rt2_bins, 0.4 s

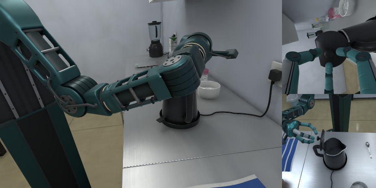R 401 384 300, -49 80 -35, -35 -55 -76, 38, tips 0 -27 152, 24 14 152, -23 13 152. Camera 632 -101 436, -62 66 -43, 76 65 -10

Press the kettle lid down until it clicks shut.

0 119 139 125 128 128 128 203 128 128 129 130 129 130 125 130 130
